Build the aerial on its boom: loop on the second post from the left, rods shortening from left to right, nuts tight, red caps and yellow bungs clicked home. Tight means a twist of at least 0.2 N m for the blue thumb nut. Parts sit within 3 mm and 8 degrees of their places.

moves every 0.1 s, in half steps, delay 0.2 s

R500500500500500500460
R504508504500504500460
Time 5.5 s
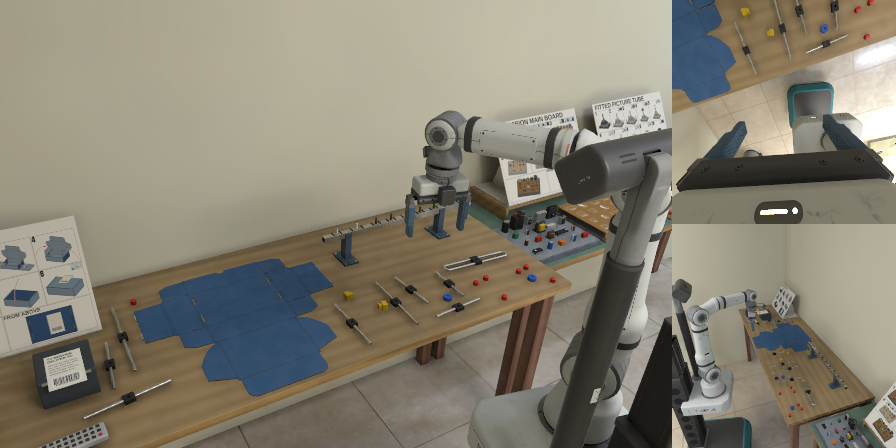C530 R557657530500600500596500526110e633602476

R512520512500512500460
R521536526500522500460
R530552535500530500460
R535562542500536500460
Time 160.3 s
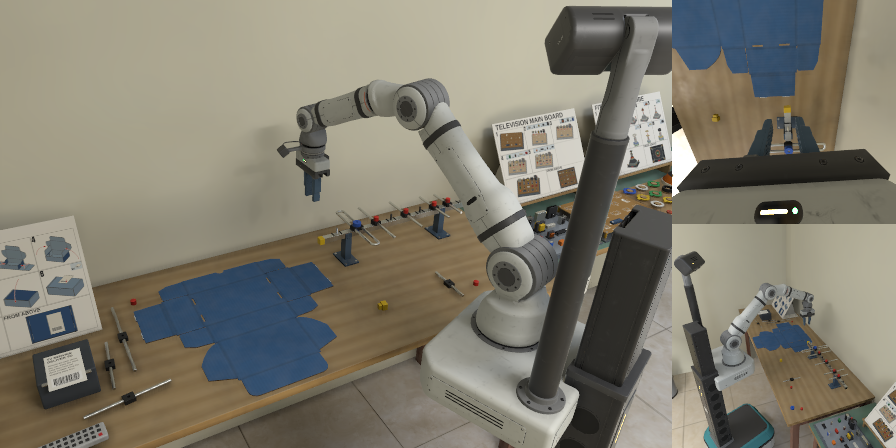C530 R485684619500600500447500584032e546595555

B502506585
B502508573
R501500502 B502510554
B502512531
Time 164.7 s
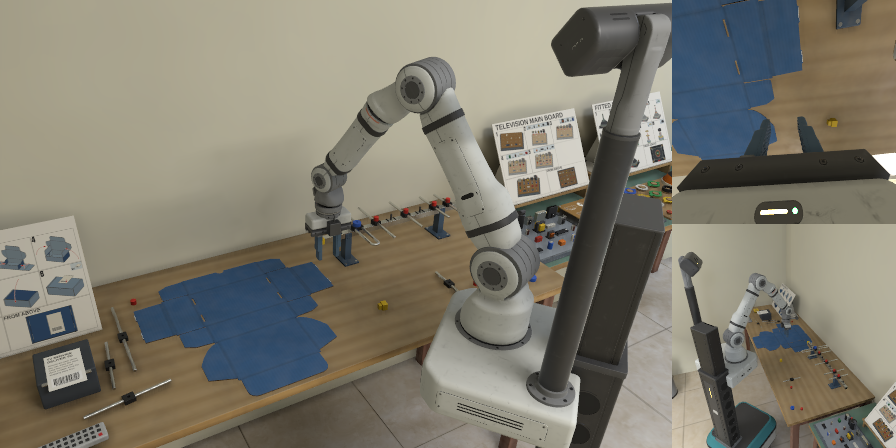C530 R499708580500600500592500538038e546580540

R544518497500550500500
R544518496500550500500
R543520495500548500500
R543520495500548500500
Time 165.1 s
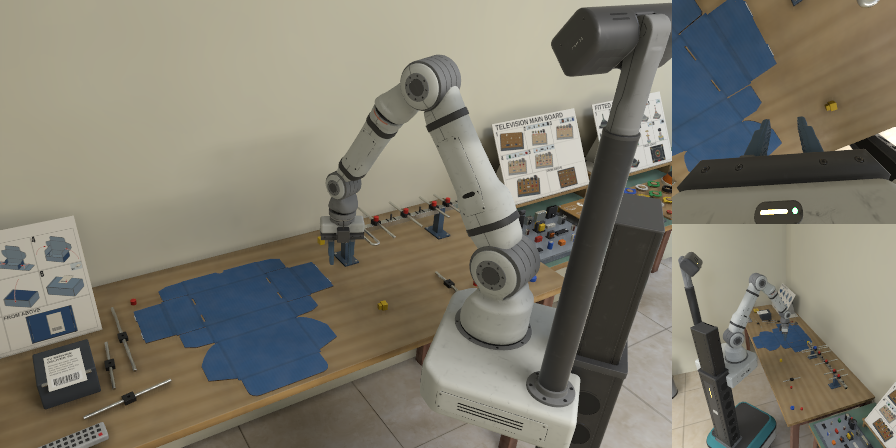C530 R507712579499600500600501504038e548579541

R544520496501550498500
R544520496501550498500
R543520495500548500500
R543520495500548500500
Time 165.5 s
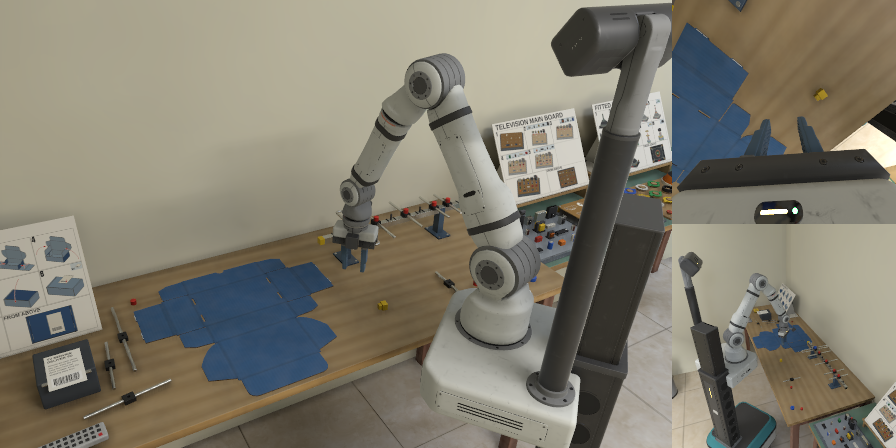C530 R516716578500600500595500469038e550578543

R544518496500550500500
R543518495500550500500
R542520497500550500500
R543520495498548499500
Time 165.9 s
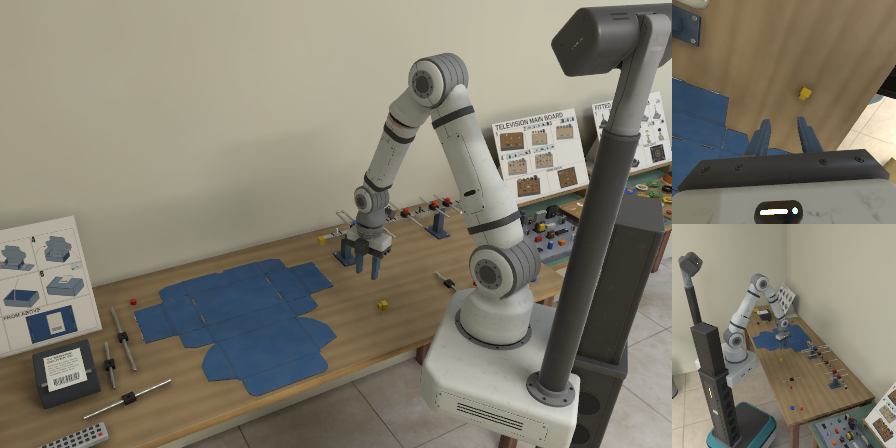C530 R525720577500600500579500438038e553578545

R542520497500548500500
R543526495500548500500
R540534496500546500500
R527546497501532498500
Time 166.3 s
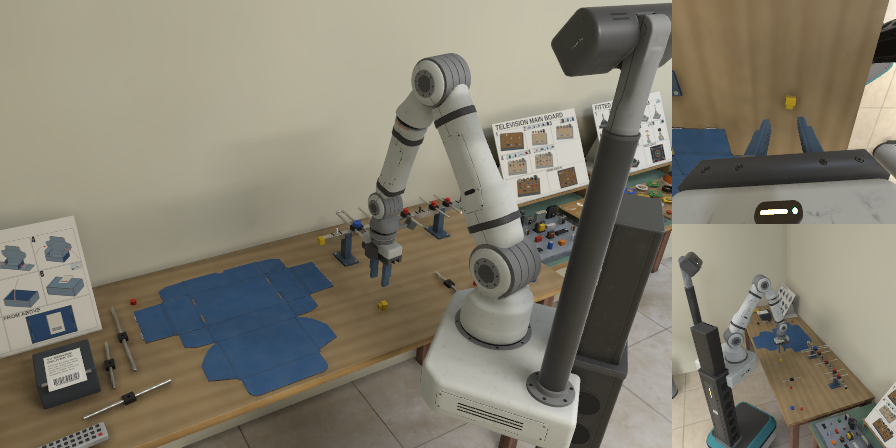C530 R534725576499600500553500415038e555579549

R515552499501518498500
R505542498
R503526499
R501512498
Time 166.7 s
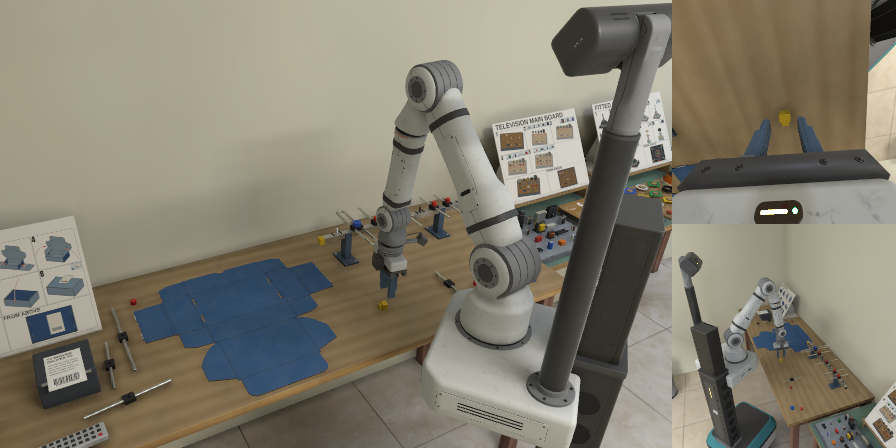C530 R539734576500600500534500406038e553585556

R500506500
hold
hold
hold
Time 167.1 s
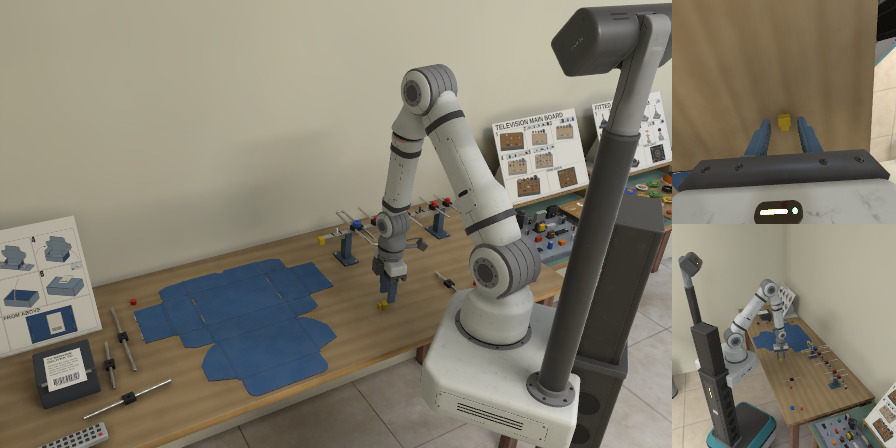C530 R539737576500600500534500406038e551587559

R494516498
R491532496
R493542497
R497536501
R500522500
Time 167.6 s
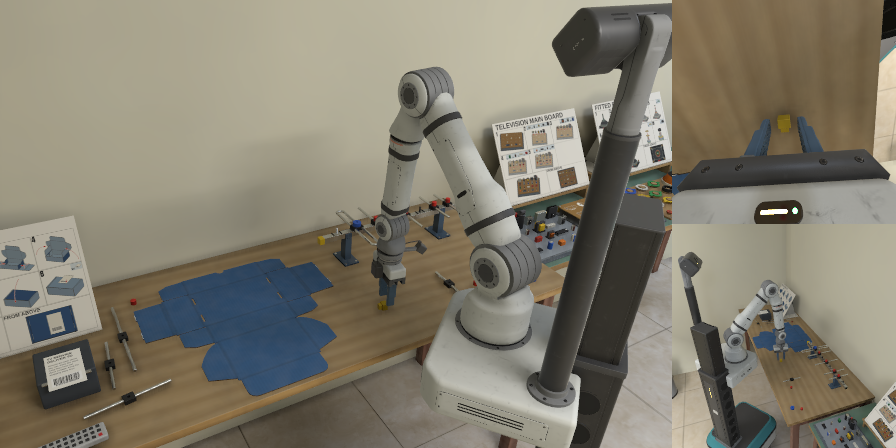C530 R538740575500600500534500406038e548590561

R500508500
hold
R500500500500500500471
hold
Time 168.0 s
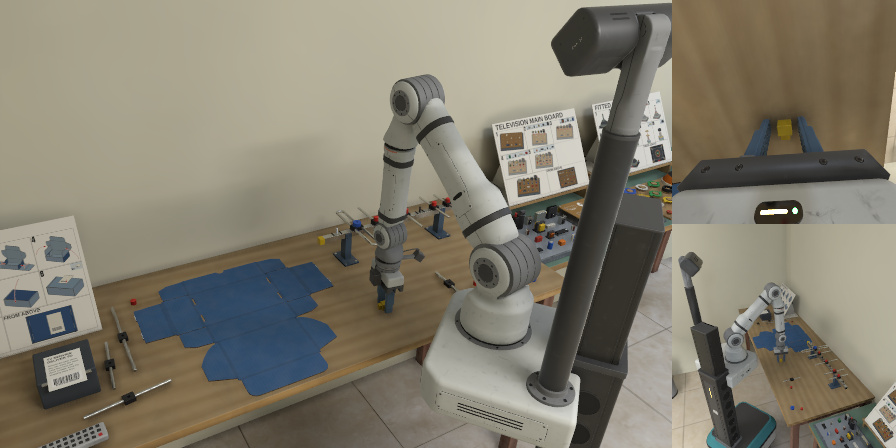C530 R537745575500600500535500406038e546595564

hold
hold
hold
hold
